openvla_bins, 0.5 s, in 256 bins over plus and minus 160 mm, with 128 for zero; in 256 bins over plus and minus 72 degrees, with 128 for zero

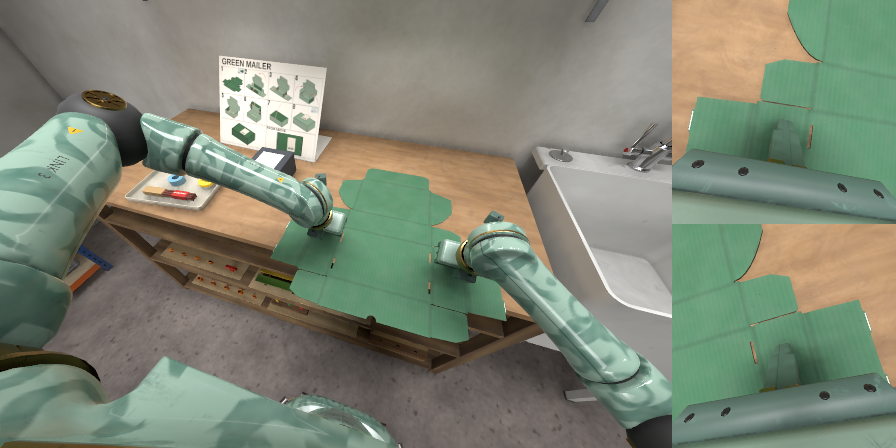R 278 95 543, 14 25 96, 94 26 -21, 0. L -21 15 611, 15 26 96, 94 26 -21, 0. Base. Head 17 50. Camera 1295, 0 -64 -77

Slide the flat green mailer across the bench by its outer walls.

127 133 124 128 129 129 0 128 130 127 128 129 128 2 128 128 128 128 128
